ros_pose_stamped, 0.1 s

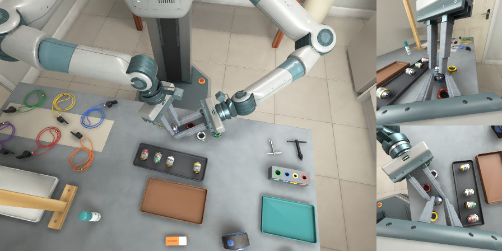R 578 103 49, 12 25 -96, 91 -42 0, 30. L 575 112 17, 32 -89 -33, -94 -34 0, 34. Camera 886 187 703, -44 -4 -90, -7 100 -1
right_pose: {position: {x: 0.5783, y: 0.1029, z: 0.0488}, orientation: {x: -0.835, y: -0.533, z: -0.116, w: 0.074}}
right_gripper: {position: 0.0300}
left_pose: {position: {x: 0.5746, y: 0.1117, z: 0.0165}, orientation: {x: 0.667, y: -0.468, z: 0.474, w: 0.335}}
left_gripper: {position: 0.0343}

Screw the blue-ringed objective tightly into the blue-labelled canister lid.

right_pose: {position: {x: 0.5780, y: 0.1051, z: 0.0471}, orientation: {x: -0.842, y: -0.538, z: -0.040, w: 0.024}}
left_pose: {position: {x: 0.5745, y: 0.1116, z: 0.0166}, orientation: {x: 0.667, y: -0.468, z: 0.474, w: 0.335}}
left_gripper: {position: 0.0300}
